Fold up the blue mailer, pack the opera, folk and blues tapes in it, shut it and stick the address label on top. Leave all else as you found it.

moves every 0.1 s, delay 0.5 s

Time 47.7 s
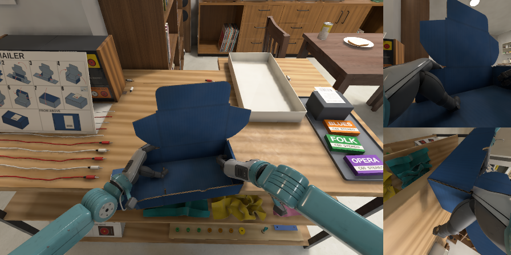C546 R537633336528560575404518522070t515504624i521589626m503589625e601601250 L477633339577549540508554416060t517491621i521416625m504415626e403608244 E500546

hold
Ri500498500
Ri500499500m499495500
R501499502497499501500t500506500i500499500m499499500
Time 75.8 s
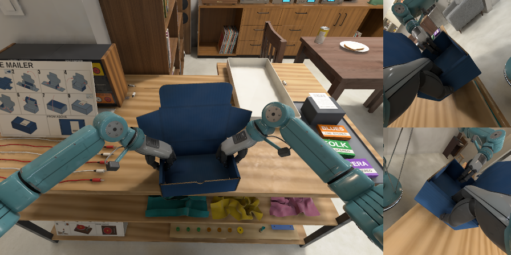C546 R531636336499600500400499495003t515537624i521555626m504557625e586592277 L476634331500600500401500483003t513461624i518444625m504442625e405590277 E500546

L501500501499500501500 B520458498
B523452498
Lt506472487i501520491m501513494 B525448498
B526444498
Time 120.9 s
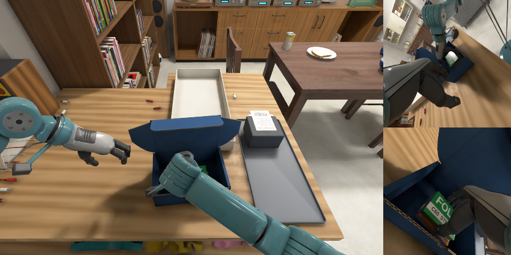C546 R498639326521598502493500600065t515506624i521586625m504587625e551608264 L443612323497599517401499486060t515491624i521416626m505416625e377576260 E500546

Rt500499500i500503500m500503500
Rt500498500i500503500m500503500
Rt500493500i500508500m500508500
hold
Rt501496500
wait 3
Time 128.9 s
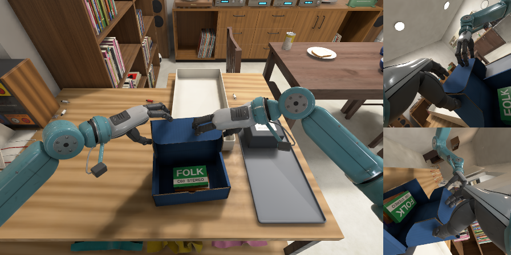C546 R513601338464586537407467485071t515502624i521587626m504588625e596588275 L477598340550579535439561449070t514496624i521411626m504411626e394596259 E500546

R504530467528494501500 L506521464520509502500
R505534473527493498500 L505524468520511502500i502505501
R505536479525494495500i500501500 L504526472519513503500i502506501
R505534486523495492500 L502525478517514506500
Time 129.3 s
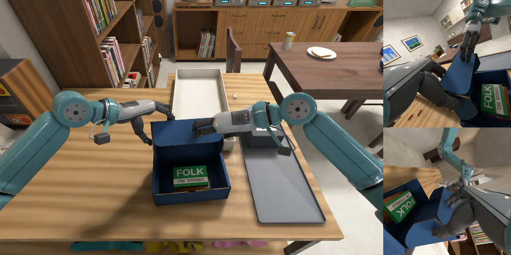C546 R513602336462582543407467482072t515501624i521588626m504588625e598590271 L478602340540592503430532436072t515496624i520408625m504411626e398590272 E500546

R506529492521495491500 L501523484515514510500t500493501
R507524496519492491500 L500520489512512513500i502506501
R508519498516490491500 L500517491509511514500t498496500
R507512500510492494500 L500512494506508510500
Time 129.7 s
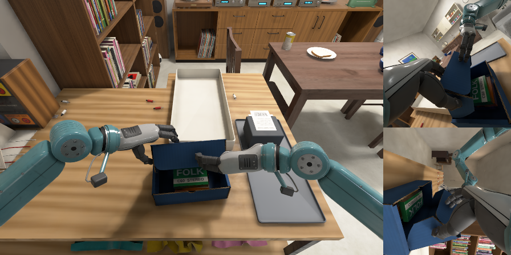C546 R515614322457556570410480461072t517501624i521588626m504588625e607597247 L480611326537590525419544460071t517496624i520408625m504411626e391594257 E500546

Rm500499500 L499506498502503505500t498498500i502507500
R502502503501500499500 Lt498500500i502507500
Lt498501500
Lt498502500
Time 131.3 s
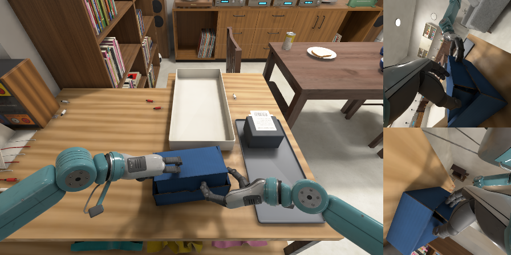C546 R518626316451536580417511445071t516503624i521589626m504590625e610596242 L480620319527588540406533490068t515495625i522413625m504411626e389593255 E500546

hold
Rm500498501
R503500500t500507501i500496500m500494501 L501502500501502505500i502500501
R509499497t500512501i500490500m500489501 L504505502502506514500
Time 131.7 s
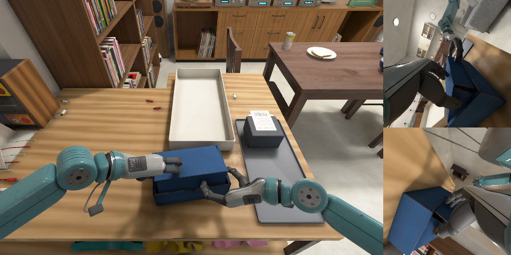C546 R518626317452536580417511445071t516503624i521589626m504589625e610596242 L480621319526588539406532490069t515496625i520412625m504411626e389593256 E500546

R514497496t500513500i500489500m500488500 L506507503502509521500i502499500
R517497499t500510500i500489500m500488500 L506509502502509524500
R518497503t500509500i500489500m500488500 L504509501503508523500
R517496507t499508500i500494500m500494500 L504508500503508521500
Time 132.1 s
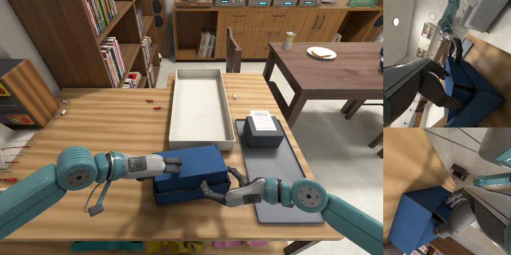C546 R519626317452536580417511445069t516505624i521588626m504589626e610596242 L480621319524589539405529492069t515496625i521412625m504411626e389593257 E500546

R517496511t499503500i500495500m500496500 L503508500502506517500
R517496513t500504500 L502508500500503509500i500501500
R516496512t500503499i500495499m500497499 L500507500
R516495512t500502500i500499500m500499500
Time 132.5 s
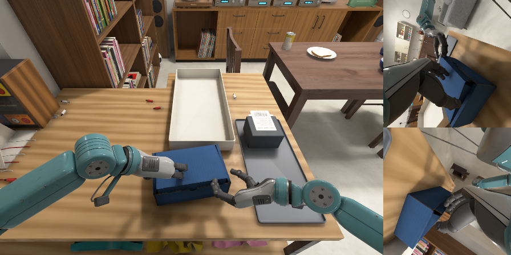C546 R525625316452536580417511446044t516517625i521576626m504576626e613594239 L481624320503591541400502503070t515496625i522411625m504411626e395593266 E500546

R517495513 L499500500i500501500
R517496513 L499490500
R516496512 L494478509
R515495512 L482470525
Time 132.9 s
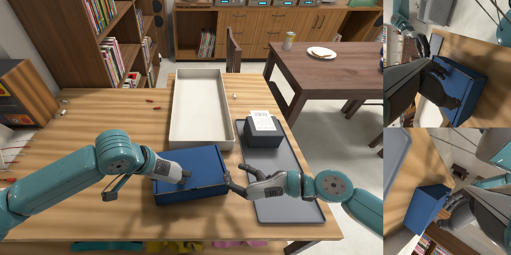C546 R533623321452536580417511445031t515524625i521569625m504570626e615591239 L482627320489589544402483511070t515496625i521410625m504411626e402592273 E500546

R515493512 L471473525499496499500
R515491512 L464483504497488496500
R514490511 L461491484496481494500
R513488510 L460493476495479493500
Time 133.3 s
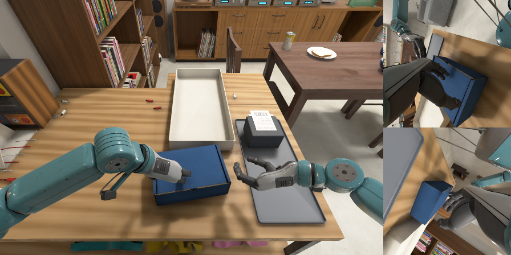C546 R540621326452536580417511445030t515524625i521569626m504569626e616590241 L481623321488589543402482510069t515496625i521411625m504411626e401590275 E500546

R513486510e505491506 L461494476494479493500
R512486510 L461495477494479494500
R511486510 L460495477495479494500
R511485510 L460494477495479494500
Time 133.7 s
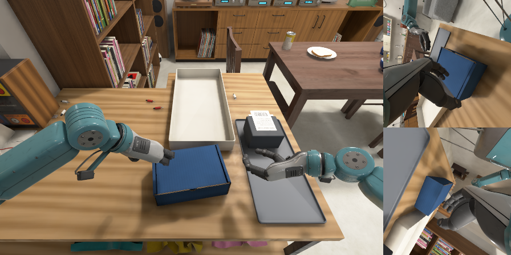C546 R547618331452536580417511445030t515524625i521569626m504569626e617588243 L466614324486592538401487495069t515496625i521411625m504411626e391584270 E500546

R511485509 L460494477494479494500
R511485509 L461495478494479494500
R509488508 L468496482495483495500
R505493505 L483497490497491497500
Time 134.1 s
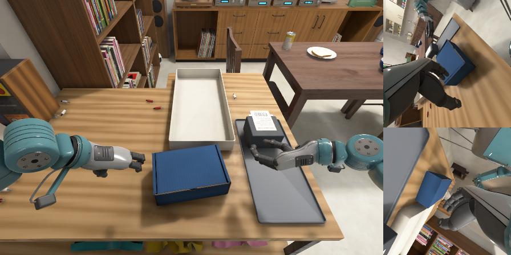C546 R552611336452536580417511445030t515524625i521569626m504569626e618585246 L448612313486596526407495465069t515496625i521411625m504411626e375576253 E500546

hold
L500500500500500500500
hold
hold
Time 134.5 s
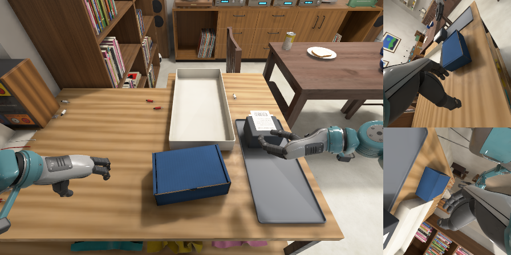C546 R557605340452536580417511445030t515524625i521569626m504569626e619583248 L433610304488598514421499439069t515496625i521411625m504411626e364551238 E500546

B500499501
B498493503
B496484506
B495475509
B493466512
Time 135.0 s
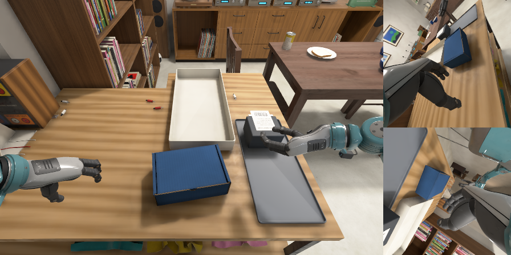C546 R557605340452536580417511445030t515524625i521569626m504569626e619582248 L431609303489599513422500437069t515496625i521411625m504411626e363547237 E500546

R501501500 B491458516
B490451519
B489446521
B489441522
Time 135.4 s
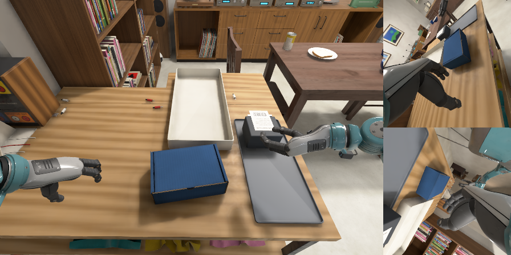C546 R558605340452536580417511446030t515524625i521569626m504569626e618583248 L432609303489599513422500437069t515496625i521411625m504411626e362547238 E500546

B488438523
L500500500 B487436525
B487435525
B487435525
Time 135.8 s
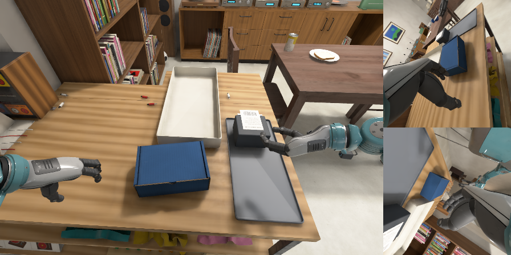C546 R557605340452536580417511446030t515524625i521569626m504569626e619583248 L431609303489599513422500437069t515496625i521411625m504411626e363547237 E500546

B488437524
B488440523
B489445521
B490451519
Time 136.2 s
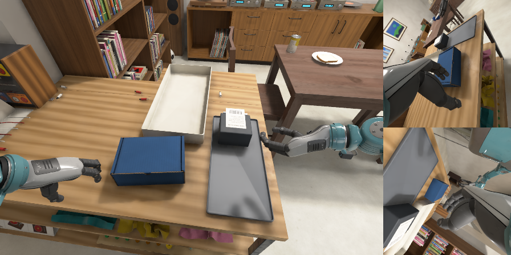C546 R557605340452536580417511446030t515524625i521569626m504569626e619583249 L431609303489599513422500437069t515496625i521411625m504411626e363547237 E500546

B491457516
B493464514
B495472511
B496481507
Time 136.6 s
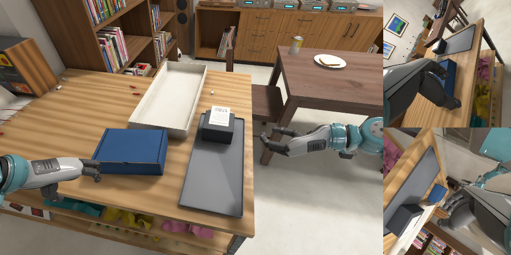C546 R557605340452536580417511445030t515524625i521569626m504569626e619583249 L431609303489599513422499437069t515496625i521411625m504411626e363547237 E500546

B497491503
B499495503
B501490507
B502479515
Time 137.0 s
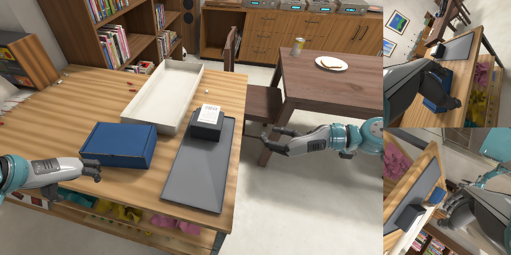C546 R557605340452536580417511445030t515524625i521569626m504569626e617583248 L431609303489599513422499437069t515496625i521411625m504411626e361547238 E500546

B503466522
B504456529
B505448534
B505443538
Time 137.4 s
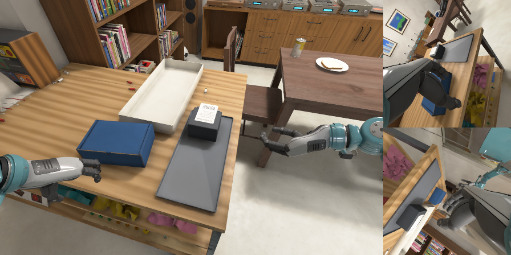C546 R558605340452536580417511445030t515524625i521569626m504569626e619583248 L431609303489599513422500437069t515496625i521411625m504411626e363547238 E500546

B506439541
B507437542
B507437542
B506440541
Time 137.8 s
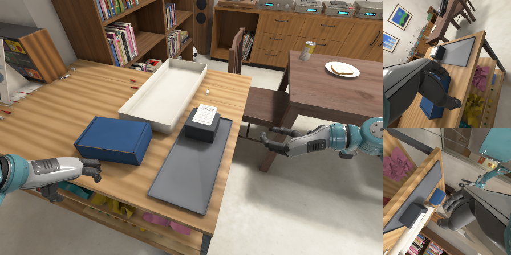C546 R557605340452536580417511446030t515524625i521569626m504569626e619583248 L431609303489599513422500437069t515496625i521411625m504411626e363546237 E500546

B505445538
B504452533
B504460527
B503469520
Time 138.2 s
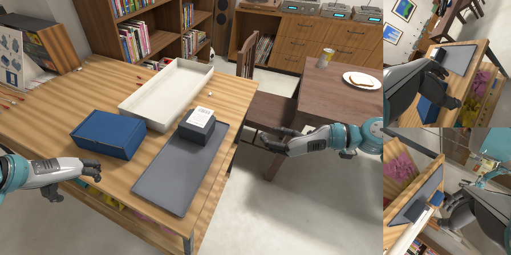C546 R557605340452536580417511446030t515524625i521569626m504569626e619583248 L431609303489599513422500437069t515496625i521411625m504411626e363546237 E500546

B502480513
B501491506
B503495504
B510490508
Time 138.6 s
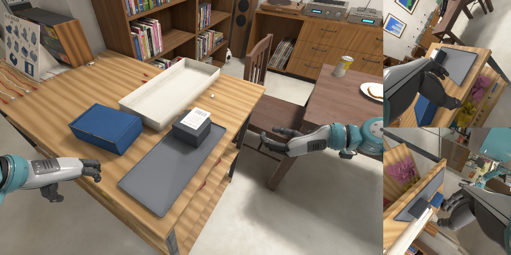C546 R557605340452536580417511445030t515524625i521569626m504569626e619583249 L431609303489599513422499437069t515496625i521411625m504411626e363547237 E500546

B519481514
B527472519
R502501502500500500500 B534465524
B539460528
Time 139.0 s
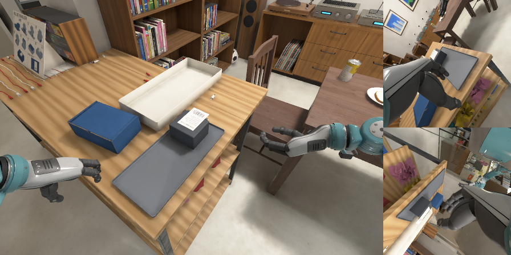C546 R557605340452536580417511445030t515524625i521569626m504569626e619583249 L431609303489599513422500437069t515496625i521411625m504411626e363547237 E500546

B542457531
B543455532
B543456531
B541459530
